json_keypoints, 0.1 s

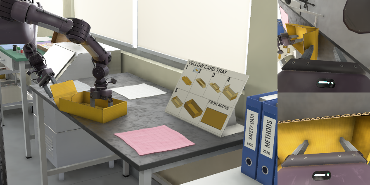R 455 -33 815, 0 0 -100, 68 -74 0, 110. L 210 168 870, 45 -49 -75, -51 55 -67, 70. Base. Camera 342 -2146 1523, 14 95 -28, 99 -14 0
{"right": {"points": [455.9, -32.9, 934.8, 411.5, 14.4, 814.8, 499.5, -80.9, 814.8]}, "left": {"points": [156.2, 226.2, 959.6, 187.7, 192.1, 840.2, 233.1, 143.0, 899.8]}, "base": [0.0, 0.0, 0.000]}

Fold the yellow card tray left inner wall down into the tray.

{"right": {"points": [455.9, -33.7, 925.4, 410.7, 14.2, 805.8, 498.9, -81.3, 804.9]}, "left": {"points": [170.4, 218.9, 971.8, 198.2, 188.8, 850.4, 246.0, 138.2, 907.2]}}
